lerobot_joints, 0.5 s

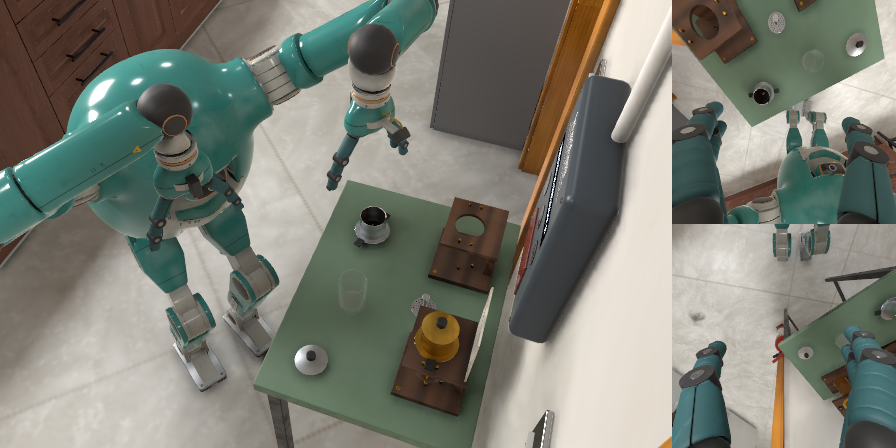R joints 155 67 -75 111 133 -103 -6, 358 -105 293, 0 0 -100, 0 100 0, 126, tips 0 -75 146, 12 74 147, -12 74 147. L joints 159 75 -90 99 -53 106 -29, 437 190 304, 0 0 -100, 0 -100 0, 126, tips 0 75 145, 12 -74 147, -12 -74 147. Torso joints 342. Base. Camera 1005 -321 1098, -49 38 -78, 61 79 0
{"right_j1.pos": 154.9, "right_j2.pos": 67.1, "right_j3.pos": -75.1, "right_j4.pos": 111.0, "right_j5.pos": 132.9, "right_j6.pos": -102.8, "right_j7.pos": -5.9, "right_grip.pos": 100, "right_thumb_x.pos": 0.0, "right_thumb_y.pos": -74.9, "right_thumb_z.pos": 145.6, "right_index_x.pos": 11.5, "right_index_y.pos": 73.6, "right_index_z.pos": 146.7, "right_middle_x.pos": -11.5, "right_middle_y.pos": 73.6, "right_middle_z.pos": 146.7, "left_j1.pos": 159.2, "left_j2.pos": 75.1, "left_j3.pos": -90.0, "left_j4.pos": 99.0, "left_j5.pos": -52.6, "left_j6.pos": 106.3, "left_j7.pos": -29.4, "left_grip.pos": 100, "left_thumb_x.pos": 0.0, "left_thumb_y.pos": 75.1, "left_thumb_z.pos": 145.4, "left_index_x.pos": 11.5, "left_index_y.pos": -74.1, "left_index_z.pos": 146.5, "left_middle_x.pos": -11.5, "left_middle_y.pos": -74.1, "left_middle_z.pos": 146.5, "t1.pos": 341.6, "forward.pos": 0.0, "left.pos": 0.0, "turn_left.pos": 0.0}

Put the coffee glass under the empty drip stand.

{"right_j1.pos": 150.4, "right_j2.pos": 68.2, "right_j3.pos": -77.7, "right_j4.pos": 115.2, "right_j5.pos": 124.3, "right_j6.pos": -86.3, "right_j7.pos": 11.9, "right_grip.pos": 82, "right_thumb_x.pos": 0.0, "right_thumb_y.pos": -60.2, "right_thumb_z.pos": 145.0, "right_index_x.pos": 11.5, "right_index_y.pos": 57.9, "right_index_z.pos": 146.2, "right_middle_x.pos": -11.5, "right_middle_y.pos": 57.9, "right_middle_z.pos": 146.2, "left_j1.pos": 159.2, "left_j2.pos": 75.2, "left_j3.pos": -90.0, "left_j4.pos": 99.1, "left_j5.pos": -52.5, "left_j6.pos": 106.3, "left_j7.pos": -29.4, "left_grip.pos": 100, "left_thumb_x.pos": 0.0, "left_thumb_y.pos": 75.1, "left_thumb_z.pos": 145.4, "left_index_x.pos": 11.5, "left_index_y.pos": -74.1, "left_index_z.pos": 146.5, "left_middle_x.pos": -11.5, "left_middle_y.pos": -74.1, "left_middle_z.pos": 146.5, "t1.pos": 341.6, "forward.pos": 0.1, "left.pos": 0.0, "turn_left.pos": 0.0}
